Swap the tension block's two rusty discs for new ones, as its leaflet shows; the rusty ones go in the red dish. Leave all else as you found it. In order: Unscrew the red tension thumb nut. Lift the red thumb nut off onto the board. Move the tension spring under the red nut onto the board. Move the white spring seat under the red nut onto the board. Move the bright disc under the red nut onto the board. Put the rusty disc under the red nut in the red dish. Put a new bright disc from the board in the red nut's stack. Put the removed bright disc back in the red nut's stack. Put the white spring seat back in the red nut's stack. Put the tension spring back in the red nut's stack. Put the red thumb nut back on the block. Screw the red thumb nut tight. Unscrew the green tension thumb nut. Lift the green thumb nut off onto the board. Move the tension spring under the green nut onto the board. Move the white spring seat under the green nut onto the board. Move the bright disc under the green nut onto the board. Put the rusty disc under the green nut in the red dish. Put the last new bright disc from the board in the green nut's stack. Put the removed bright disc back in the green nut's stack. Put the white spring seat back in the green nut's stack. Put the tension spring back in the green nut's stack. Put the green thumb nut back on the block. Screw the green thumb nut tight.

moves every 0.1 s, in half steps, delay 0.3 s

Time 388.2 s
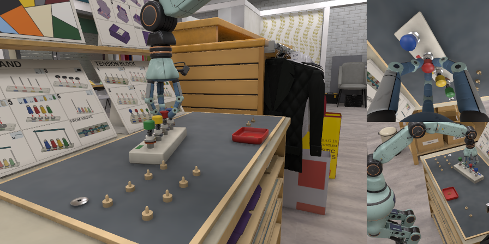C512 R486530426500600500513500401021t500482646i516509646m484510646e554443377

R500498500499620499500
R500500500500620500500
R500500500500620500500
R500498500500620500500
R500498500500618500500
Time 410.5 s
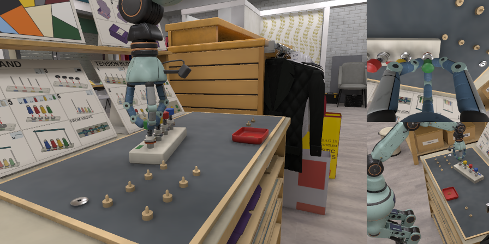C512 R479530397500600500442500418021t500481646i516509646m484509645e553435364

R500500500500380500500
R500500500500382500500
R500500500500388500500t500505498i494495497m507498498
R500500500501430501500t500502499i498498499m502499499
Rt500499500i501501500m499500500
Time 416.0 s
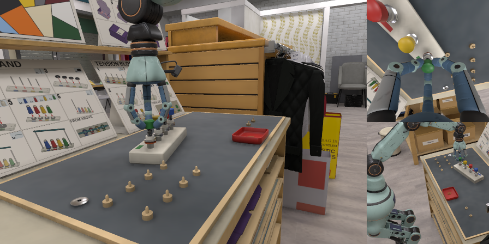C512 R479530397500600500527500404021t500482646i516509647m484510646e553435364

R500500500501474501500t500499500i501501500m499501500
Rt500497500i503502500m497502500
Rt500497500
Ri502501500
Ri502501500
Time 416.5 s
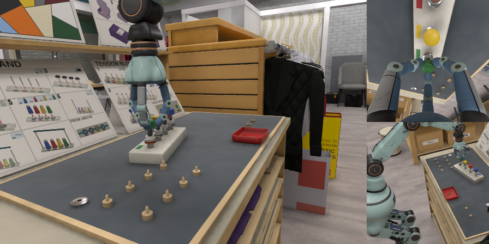C512 R479530397500600500580500440024t500481646i517510647m482511647e553434364

Rt500499500m499500500
R500500500499508499500t500499500
R500500500499550499500t500499500
R500500500500596500500
R500500500500616500500t500499500
R500500500500618500500
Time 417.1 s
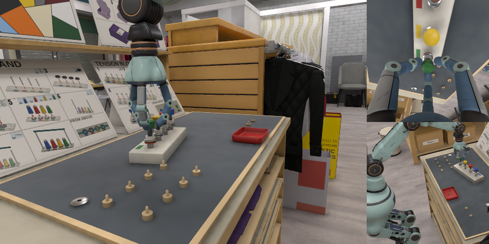C512 R479530397500600500579500438030t500478646i520512647m480512647e553435364

R500500500500618500500
R500500500500618500500
R500500500499618499500
R500500500499620499500
R500500500500620500500
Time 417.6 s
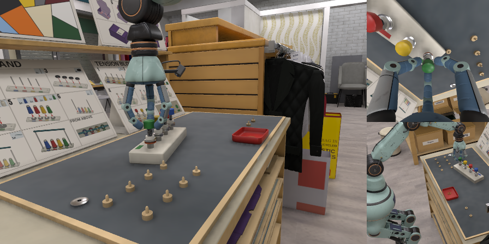C512 R479530397500600500489500401031t500476646i521512647m480512647e553434364

R500500500500620500500
R500500500500618500500
R500500500500618500500
R500500500500618500500
R500500500499618501500
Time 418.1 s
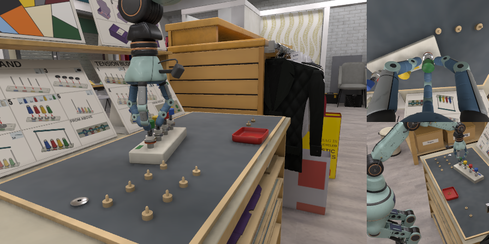C512 R479530397500600500406500467031t500476646i521512647m480512647e553435364

R500500500499618501500
R500500500500620500500
R500500500499620499500
R500500500499620499500
R500500500500618500500
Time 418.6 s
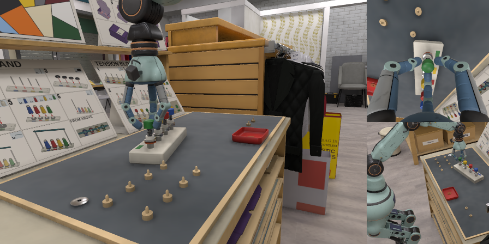C512 R479530397500600500429500570031t500476646i521512647m480512647e553434364

R500500500500618500500
R500500500500620500500
R500500500500620500500
R500500500500618500500
R500500500500620500500t500504500i495497499m504497500
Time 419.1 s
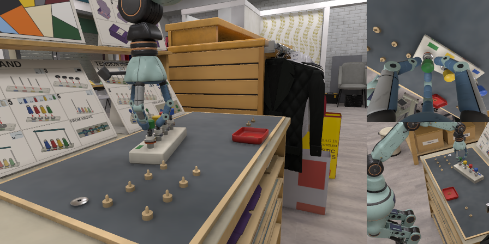C512 R479530397500600500532500595031t500476646i521512647m480512647e553435364

R500500500500618500500
R500500500500610500500t500504500i495497500m504497500
R500500500500570500500t500504500i500501500m501500500
R499500499500524500500t500501500i499500500m502498499
Rt500503498i494497497m506495497
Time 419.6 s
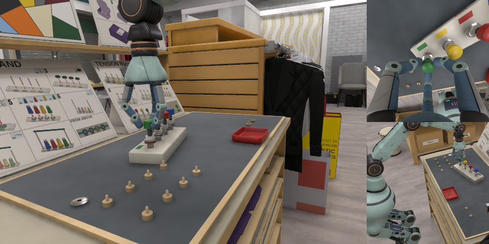C512 R479530397500600500599500512025t500479646i518510646m482510647e553434364

R500500500t500506497i489494495m510492495
R500500500500492500500t500508496i488493494m511491494
R500500500500450500500
R500498500500406500500t500505498i493496496m507494496
R499498499500386500500
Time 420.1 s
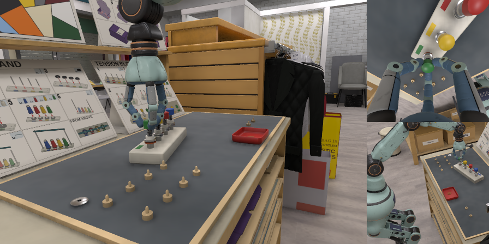C512 R479530397500600500598500481022t500481646i516509646m484511647e553434364

R499500499500380500500t500506498i492495496m509494496
R500498500501380501500t500507497i491494495m510494495
R500498500501380501500t500508497i490493495
R500498500500380500500
R500498500500382500500
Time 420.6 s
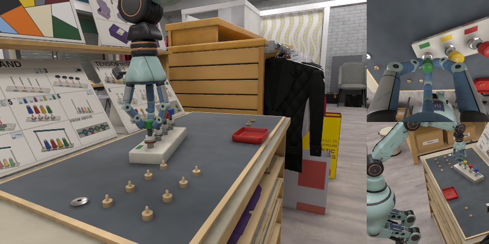C512 R479530397500600500581500558021t500481646i516509646m484510647e553435364

R500500500500380500500i491493495m511493495
R501498499500380500500
R501498499500382500500
R500500500500380500500
R500500500500382500500
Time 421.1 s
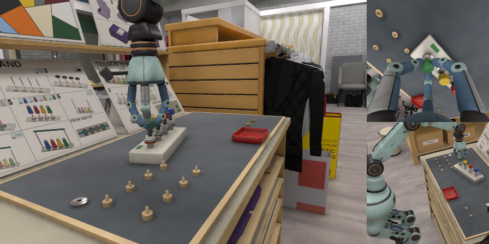C512 R479530397500600500482500598021t500481646i516509646m484510646e553435364

R500498500500380500500
R500498500500380500500
R500500500500380500500
R501500501501380501500
R501498501501380501500
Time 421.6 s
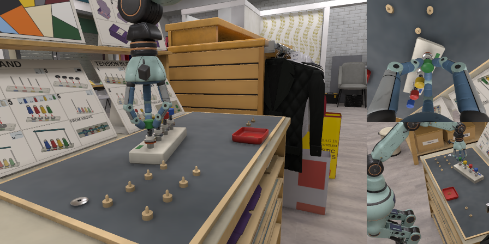C512 R479530397500600500404500528021t500481646i516509646m485510647e553435364

R501498501500382500500
R500500500500380500500
R500500500500380500500
R500498500500380500500
R500498500500382500500
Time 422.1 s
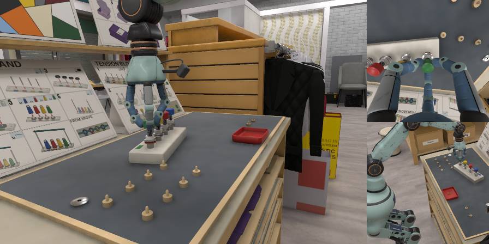C512 R479530397500600500433500425021t500481646i516509646m485510647e553434364

R501500501501382501500
R500500500501380501500
R499498501500390500500t500506497i493494496m507494496
R499500501500428500500t500502499i498498499m503498499
Rt500499500i501500500m499501500
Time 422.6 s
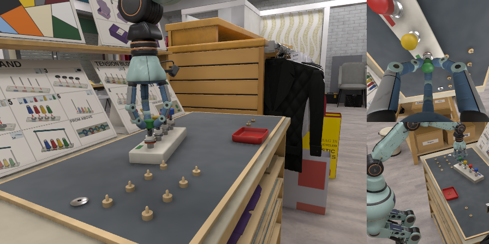C512 R479530397500600500538500408021t500481646i516509646m485510647e553434364

Rt500497500i503501500m498501500
R500500500500500500500t500496500i503501500m497501500
hold
Rt500499500m498501500
R500500500i501501500m498501500
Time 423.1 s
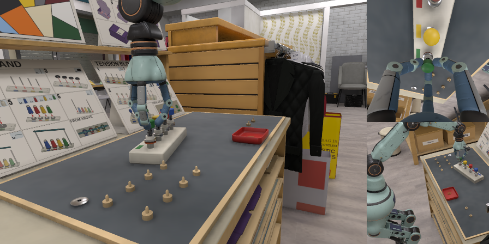C512 R479530397500600500580500440025t500480646i517510646m483511647e553435364

R500500500500508500500
R500500500500550500500t500499500
R500500500500594500500
R500500500500616500500
R500500500500620500500
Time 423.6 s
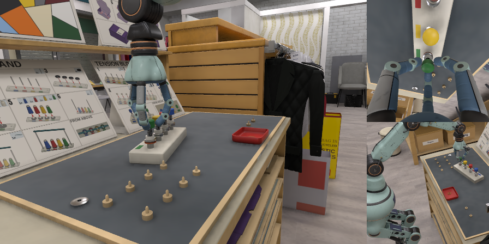C512 R479530397500600500576500435030t500477646i520511646m480512647e553434364

R500500500499620499500m500499499
R500500500499618499500
R500500500500620500500
R500500500500620500500
R500500500499620499500
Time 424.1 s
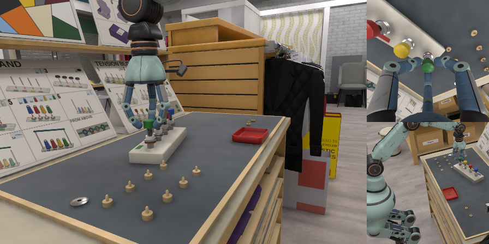C512 R479530397500600500479500402031t500476646i520512646m480512647e553434364

R500500500499620499500
R500500500500620500500
R500500500500618500500
R500500500500620500500
R500500500500618500500
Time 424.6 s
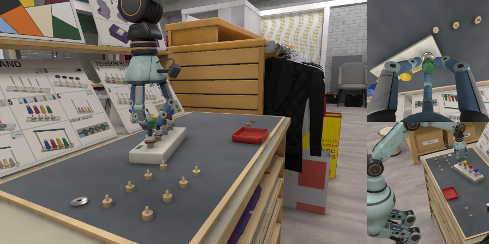C512 R479530397500600500403500477031t500476646i520512646m480511646e553435364

R500500500500620500500
R500500500499618501500
R500500500499620501500
R500500500500618500500t500504500i496498500m504498500
R500500500499620499500
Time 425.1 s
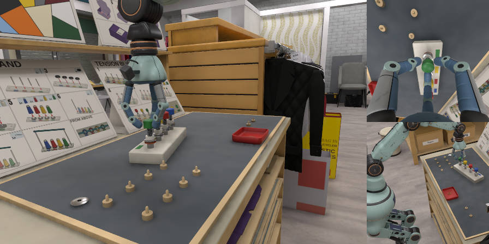C512 R479530397500600500437500578031t500476646i520512646m480511646e553434364

R500500500499612499500t500504500i496498500
R500500500500568500500t500504500i496497500m504498500
Rt500499500i499500500m504498500
R500500500500504500500t500502499i496499498m503498498
Rt500505497i491497495m506495496
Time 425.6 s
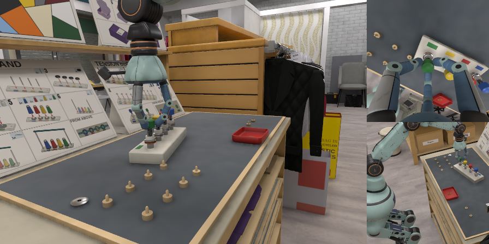C512 R479530397500600500536500593024t500480647i517509647m483510646e553435364

Rt500506498i491496496m507495496
R500500500500490500500
R500498500500450500500m507496497
R500500500501406501500
R501500499501384501500t500505498
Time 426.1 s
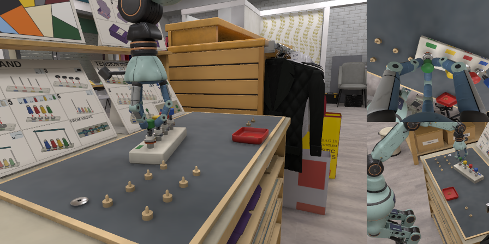C512 R479530397500600500540500592022t500481646i516508646m484510646e553435364

R501498499500380500500t500506497i492495496m510496496
R500500500500382500500t500507497i490494495m511495495
R501500501500382500500
R501498501500380500500
R500500500500380500500
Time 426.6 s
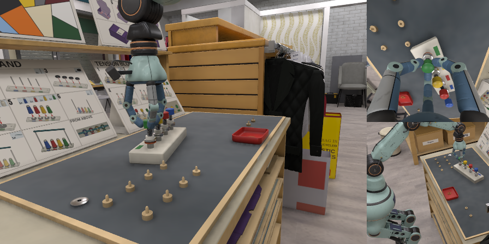C512 R479530397500600500451500587021t500481646i516509646m484510646e553434364

R500500500501382501500
R500498500501382501500
R500498500500378500500
R499500501500382500500
R500500500501380501500
